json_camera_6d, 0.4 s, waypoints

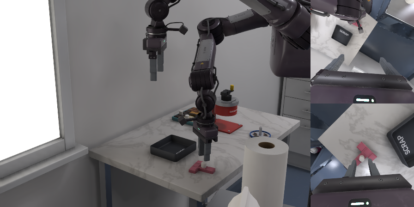R 178 188 1539, 1 94 33, -33 -31 89, 36. L 6 -104 1416, 1 94 33, -19 32 -93, 110. Base. Camera 743, 0 -94 -33
{"right": {"position": [0.178, 0.188, 1.539], "rotation": [-0.944, 0.114, -0.309, -0.329, -0.312, 0.891], "gripper": 0.036}, "left": {"position": [0.006, -0.104, 1.416], "rotation": [0.981, 0.058, -0.184, -0.192, 0.322, -0.927], "gripper": 0.110}, "base": [0.000, 0.000, 0.000]}

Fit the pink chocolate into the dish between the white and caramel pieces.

{"right": {"position": [0.178, 0.206, 1.545], "rotation": [-0.944, 0.114, -0.309, -0.329, -0.312, 0.891], "gripper": 0.036}, "left": {"position": [0.006, -0.104, 1.416], "rotation": [0.981, 0.058, -0.183, -0.192, 0.321, -0.927], "gripper": 0.110}, "base": [0.000, 0.000, 0.000]}
